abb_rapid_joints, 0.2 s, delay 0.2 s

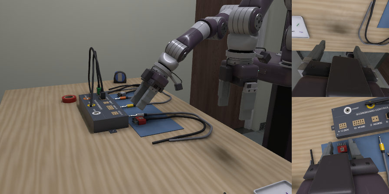R joints -34 65 30 17 -30 35 46, 668 151 78, 63 9 -77, 14 -99 0, 52. L joints 28 31 16 85 0 46 -28, 458 398 131, 1 0 -100, 0 -100 0, 94. Torso joints 679. Camera 839 950 366, -23 -92 -31, -97 24 1
T_ROB_R: MoveAbsJ [-34.5,64.8,30.2,16.7,-29.7,35.1,45.6], vmax, fine, tool0;
T_ROB_R: g_MoveTo 51.8;
T_ROB_L: MoveAbsJ [27.7,31.4,16.4,85.2,0.3,46.5,-28.0], vmax, fine, tool0;
T_ROB_L: g_MoveTo 94.0;
Set_torso [678.9];

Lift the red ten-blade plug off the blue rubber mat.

T_ROB_R: MoveAbsJ [-34.3,69.2,28.5,15.5,-30.2,33.6,46.0], vmax, fine, tool0;
